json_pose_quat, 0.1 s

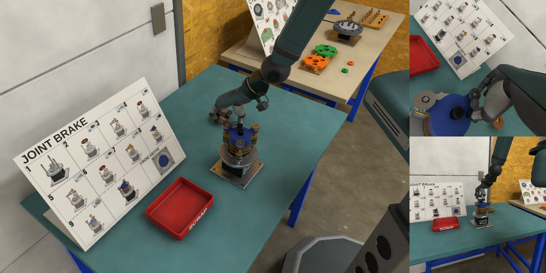R 251 508 155, -3 1 -100, 43 90 0, 10, tips 17 28 107, 18 63 109, 7 44 74. Base. Camera -464 642 790, 73 -7 -69, -10 -100 0
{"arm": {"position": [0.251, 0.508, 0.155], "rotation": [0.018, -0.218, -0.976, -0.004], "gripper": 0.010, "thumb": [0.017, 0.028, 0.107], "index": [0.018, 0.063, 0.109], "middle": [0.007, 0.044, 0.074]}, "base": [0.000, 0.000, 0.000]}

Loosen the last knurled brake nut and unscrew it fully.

{"arm": {"position": [0.251, 0.508, 0.154], "rotation": [0.018, -0.218, -0.976, -0.003], "gripper": 0.000, "thumb": [0.017, 0.033, 0.103], "index": [0.020, 0.054, 0.102], "middle": [0.007, 0.043, 0.073]}}
